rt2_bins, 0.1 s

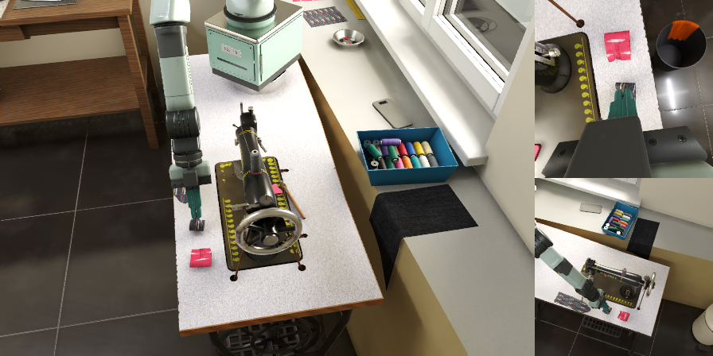R 261 -615 50, 36 -36 -86, -71 -71 0, 2. Camera 858 -1131 947, -41 57 -71, 81 58 -1

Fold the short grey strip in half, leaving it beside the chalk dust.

0 128 128 125 128 128 128 245
